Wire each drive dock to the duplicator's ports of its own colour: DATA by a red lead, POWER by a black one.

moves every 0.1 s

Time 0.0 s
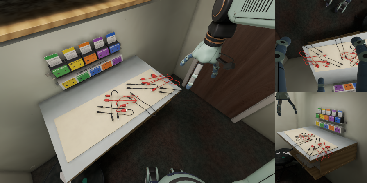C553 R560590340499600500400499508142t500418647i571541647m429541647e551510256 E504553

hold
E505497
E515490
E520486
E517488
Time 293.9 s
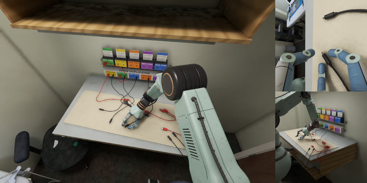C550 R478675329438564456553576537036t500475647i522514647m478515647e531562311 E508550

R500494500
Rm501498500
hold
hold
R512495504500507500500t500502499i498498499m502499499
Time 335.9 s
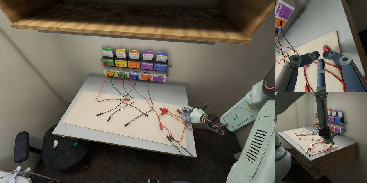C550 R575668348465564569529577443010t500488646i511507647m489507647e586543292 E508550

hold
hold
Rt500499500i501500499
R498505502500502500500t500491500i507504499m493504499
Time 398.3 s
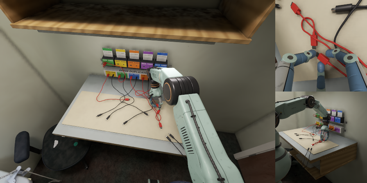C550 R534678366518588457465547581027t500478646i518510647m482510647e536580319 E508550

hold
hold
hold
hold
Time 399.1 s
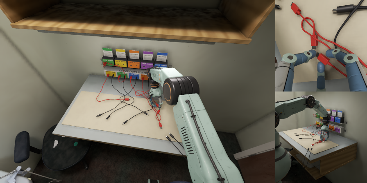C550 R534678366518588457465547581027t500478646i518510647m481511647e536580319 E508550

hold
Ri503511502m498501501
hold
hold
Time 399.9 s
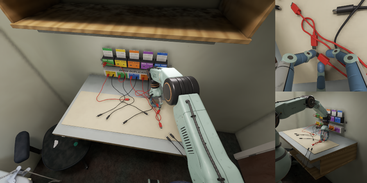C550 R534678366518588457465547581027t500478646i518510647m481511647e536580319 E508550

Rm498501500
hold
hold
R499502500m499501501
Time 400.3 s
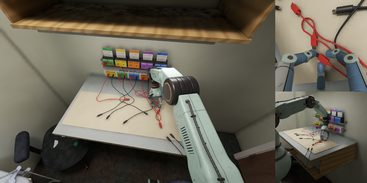C550 R534678366518588457465547581027t500478646i518511647m480511646e536580319 E508550

R499503500i504511502
hold
Rm500501501
hold
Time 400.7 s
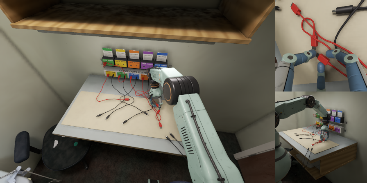C550 R534678366518588457465547581027t500478646i518511646m481511647e536580319 E508550

hold
Ri505510502
Ri486492497m502499500
Ri480488488m509495500
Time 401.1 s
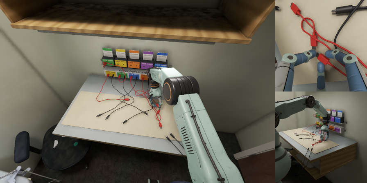C550 R534678366518588457465547581022t500478646i512508646m481510647e536580319 E508550

Ri480487487m517491494
Rt500501500i481488485
Ri480493484
Rt500503500i478497485
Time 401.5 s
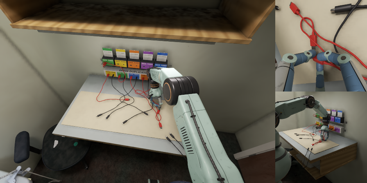C550 R534678366519588457466547581016t500478647i503493636m482506647e536580319 E508550

Rt500503500i483504490m516494493
Ri492510499m515494493
Rt500499500i502513508m511492495
Ri506514510m508491495
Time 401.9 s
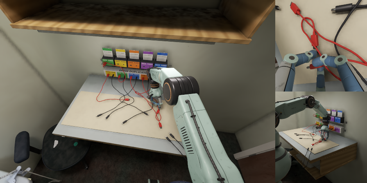C550 R534678366519588457466547581016t500480647i495491629m484508647e536580319 E508550

hold
hold
hold
hold
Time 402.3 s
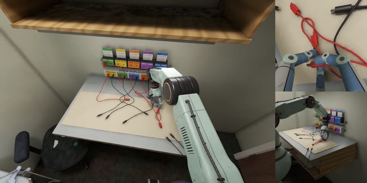C550 R534678366519588457466547581015t500479647i499493632m482507648e536580319 E508550

R500499500
R500496500
R501492500
R502489500i494506499
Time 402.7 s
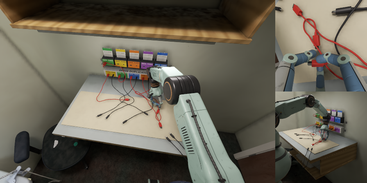C550 R534676366518588457465547581015t500479647i502496635m481508648e536579318 E508550

R504486501i489502494
R506484503i486500491m511491494
R507485504i489501492m512492494
R508487503i495504498
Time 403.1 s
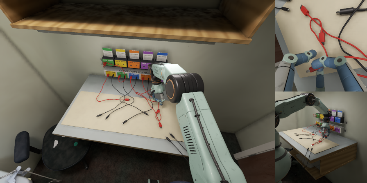C550 R537669367518588457465547581019t500479647i491491625m483507647e537575318 E508550

R505492502i500506504m508493496
hold
hold
hold
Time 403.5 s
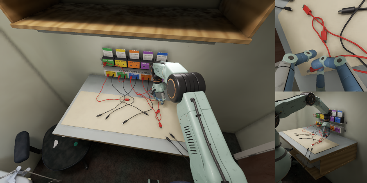C550 R538668367518588457466547581018t500479647i492491626m483508648e538575317 E508550

R511497490
R521493479
R526491473
R525493472
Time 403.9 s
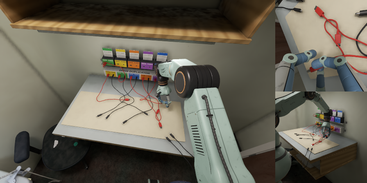C550 R546665359518588457465547581018t500479647i492491626m483508648e542564314 E508550

R523494470
R521496468
R517498470499503500500
R513499475499506500500
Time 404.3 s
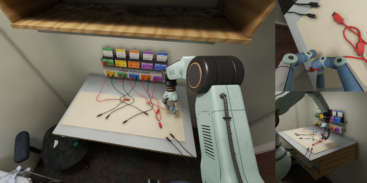C550 R554664345517588456468547582018t500479647i492491626m483508648e547552308 E508550

R508500484499512500500
R504500492500516500500
R503500495500518500500
R503500496499519500500
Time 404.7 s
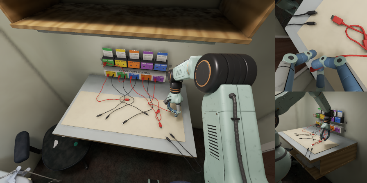C550 R556664341506588453488547587018t500479647i492491626m483508648e551550307 E508550

R503501496499519500500
R502501495500519500500
R502500495500518500500
R502500496500518500500
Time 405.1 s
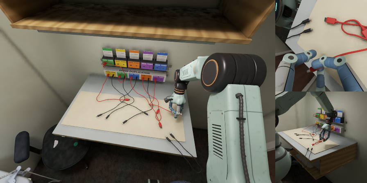C550 R557664339493588453513548587018t500479647i492491626m483508648e556550306 E508550

R503500496500518500500
R503500495499518500500
R503500495499519501500
R502500495500519501500
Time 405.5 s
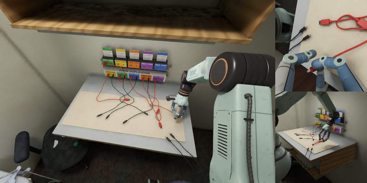C550 R557664338481587455534549581018t500479647i492491626m483508648e560548305 E508550

R503500495500518500500
R503501495500518500500
R502501495500518500500
R502500495500519500500
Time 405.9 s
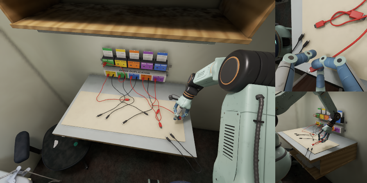C550 R558664336469587463557549566018t500479647i492491626m483508648e565546302 E508550

R503500495500519500500
R503501494500518501500
R502501494500518501500
R502501495500518500500
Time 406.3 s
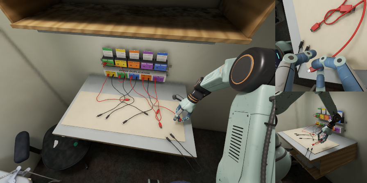C550 R559665334459587473573549548018t500479647i492491626m483508648e569543299 E508550

R502502495500518500500
R502502495500518500500
R502502496500518500500
R501503497500519500500
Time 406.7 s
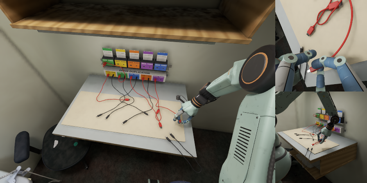C550 R559666332453587485583549526018t500479647i492491626m483508648e571540296 E508550

R500504498500519501500
R500504499500518501500
R500504500500518500500
R499504501500518500500
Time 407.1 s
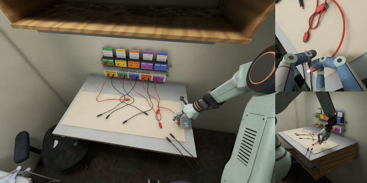C550 R559668332450587498587550502018t500479647i492491626m483508648e573538293 E508550

R498504503500519500500
R498505505501518500500
R496507509501512500500
R495510513500506500500
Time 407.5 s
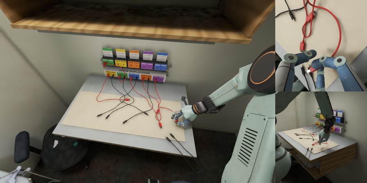C550 R558670336451587510585550483018t500479647i492491626m483508648e573538293 E508550

R496512510
R498513504
R500512500
R501510500
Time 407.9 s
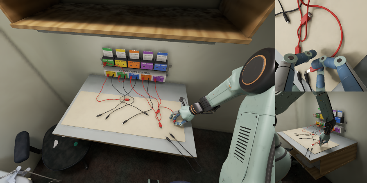C550 R557675337451587510585550483018t500479647i492491626m483508648e574542297 E508550

hold
R500501500
hold
hold
Rt500485500i493502492m486508501
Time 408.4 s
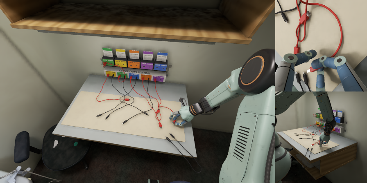C550 R557676338451587510585550483018t500479647i492491626m483508648e574543298 E508550

Ri490504488m489507499
Ri489504487m490506498
Ri498500497m487507499
Ri503498504m492504501
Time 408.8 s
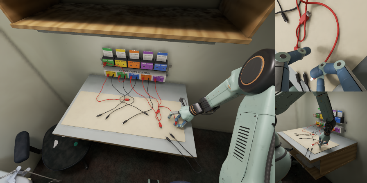C550 R557676338451587510585550483043t500465647i481495614m470515647e574543298 E508550

Ri505497507m496502502
Rt500504497i504499505m501500501
Rt500506496
Rm502499500
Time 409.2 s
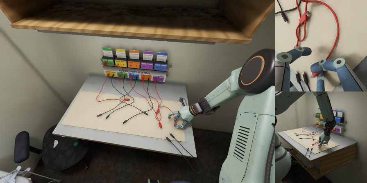C550 R557676338451587510585550483042t500467645i486493621m466518648e574543297 E508550

Rt500505496m501499500
hold
hold
R501500497
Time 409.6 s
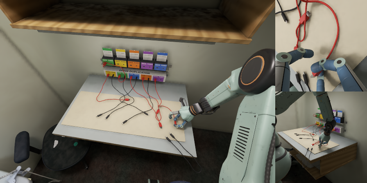C550 R557676338451587510585550483037t500473640i487493621m467517648e574543298 E508550

R503500493
R505500490
R506500488
R506500487
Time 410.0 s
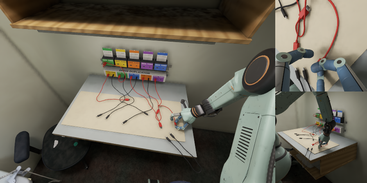C550 R559676334451587510585550483037t500473640i487493621m467517648e576542296 E508550

R506499487
R505496490
R503492492m499502499
R502487496
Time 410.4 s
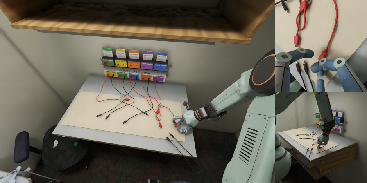C550 R561675329451587510585550483037t500473640i487493621m467517648e577540293 E508550

R501484499m499502499
R500489500
hold
R500500500
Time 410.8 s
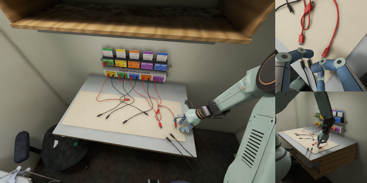C550 R561670329451587510585550483038t500473640i487493621m466519647e576537291 E508550

Rm500501499
R500498500
R500489500
R500479500
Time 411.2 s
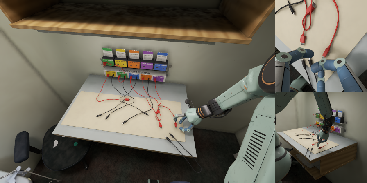C550 R562667329451587510585550483038t500473640i487493621m466520646e575535289 E508550

R500477499
R500481500
R500488501
hold
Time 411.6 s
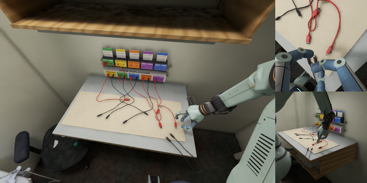C550 R562660329451587510585550483038t500473640i487493621m466520646e573530285 E508550

R500500500
hold
hold
B500505500
B500513500
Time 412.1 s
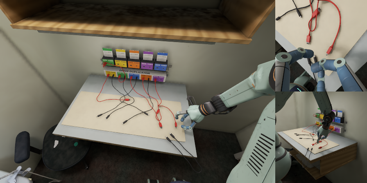C550 R561660329451587510585550483038t500473640i487493621m466520646e573530285 E508550

B500521500
B501527500
B501529499
B500527499
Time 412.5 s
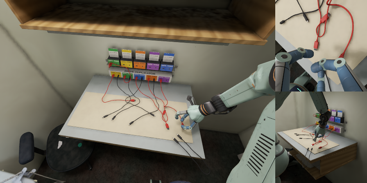C550 R562660329451587510585550483038t500473640i487493621m466520646e575530284 E508550

B500522500
B500514500
B500506500
hold
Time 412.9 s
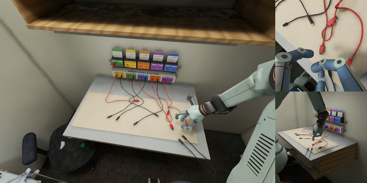C550 R562660329451587510585550483038t500473640i487493621m466520646e573530284 E508550

hold
hold
hold
hold
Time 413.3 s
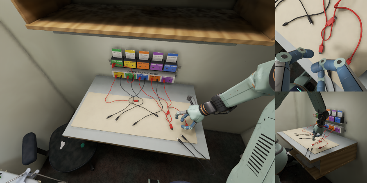C550 R562660329451587510585550483038t500473640i487493621m466520646e573530284 E508550

hold
R513505506t500473507i520511519m505497500
R524509512500499500500t500467506i532518525m510494500
R524510512499495501500t500472503m510494500
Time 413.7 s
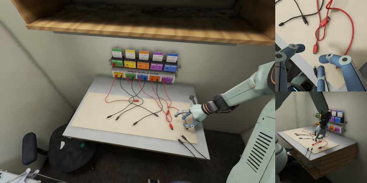C550 R567662331451587510585550483042t500451647i502502638m470517646e576533287 E508550

R517507509499490501500t500486500i516509509m510494500
R509504505499485501500t500493500m504498500
R504502503499483501500t500500499m504498500
R503502502499483501500t500512499m503498500
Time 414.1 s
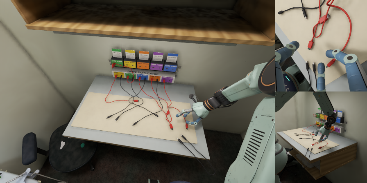C550 R572664334448586496586552502055t500438646i518511647m479512646e580539291 E508550

R502502502499482501500t500516500
R502502502499481502500t500515500
R502501503499482502500t500512500
R502501502499483501500t500512500
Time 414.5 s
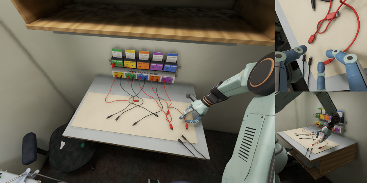C550 R573665334450584481581554525041t500458646i518511647m481511646e580544296 E508550

R501501502499482501500t500512500
R501502502498482502500t500512500
R502502502498482502500t500512500
R502502502499482501500t500511500
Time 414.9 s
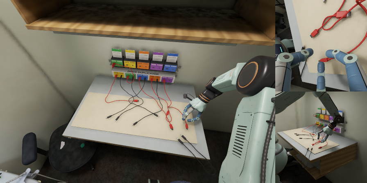C550 R573665334455583466570556544030t500473647i518511647m481511646e579550300 E508550

R501501502499482501500t500507497i489494495m512493495
R501501502499482502500t500504500i501500500m500500501
R501502502499482502500t500507498i492495496m508495496
R501502502498482501500t500500501i506503502m495503502
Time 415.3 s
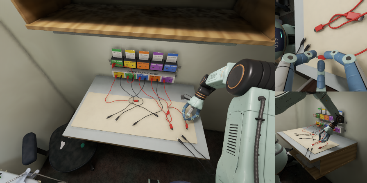C550 R574666335464581454554559560016t500481645i512507644m488507644e576554305 E508550

R501501502498482501500t500499501
R501502502499482502500
R501502502499482502500
R501502502499482501500
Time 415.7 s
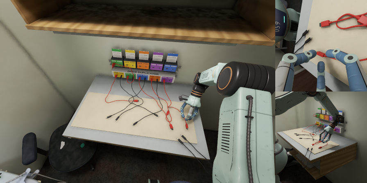C550 R575667335476579444534561571026t500479646i518511646m482510646e573558308 E508550

R501502501499482501500
R501501501499482501500
R502502502498483501500
R505507504499487501500
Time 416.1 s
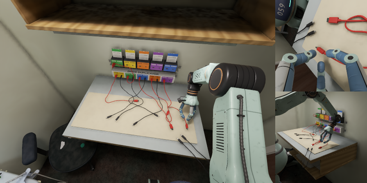C550 R576667336489578438514563577026t500479646i519511646m482510646e569561311 E508550

R508510505499492501500
R506507503500496500500
hold
hold
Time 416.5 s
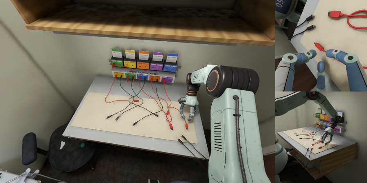C550 R578670337492578438509563577026t500479646i519511646m482510646e568564312 E508550

R499504493494499501500
R499508486487499502500
R499510484486499501500
R499509486489499501500
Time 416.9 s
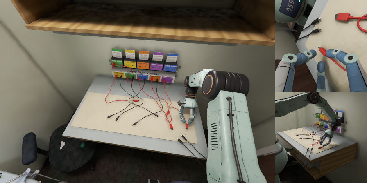C550 R578673331492567426507574566026t500479646i519511646m482510646e569571314 E508550

R498510489
R499510492498500500500
R499509496
R500508499
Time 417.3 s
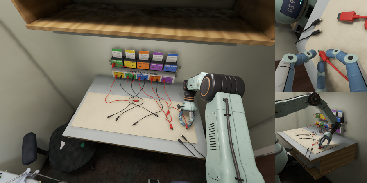C550 R577677328492564424507577564026t500479646i519511646m482510646e569575316 E508550

R500507501
R500506500
hold
Ri500502501
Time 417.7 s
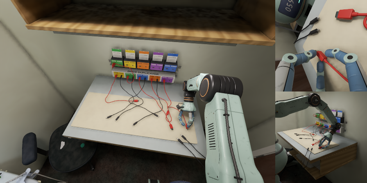C550 R577678329492564424507577564025t500479646i518508646m482508646e569577316 E508550

Ri500503501m499503501
R500502500i500504501m499504501
hold
Ri490497501m510497501
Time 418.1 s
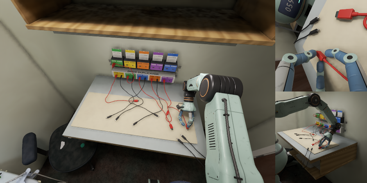C550 R577678329492564424507577564025t500479646i518508646m482508646e569577316 E508550

Ri482492493m518492493
Ri484493493
Ri488495494
Ri489499496m511499495
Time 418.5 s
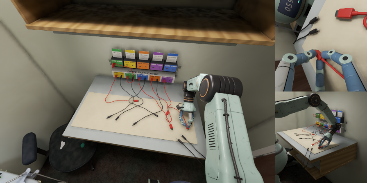C550 R577679328492564424507577564013t500479646i511502645m489502645e569577316 E508550

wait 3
Ri489499495
hold
hold
R500498500
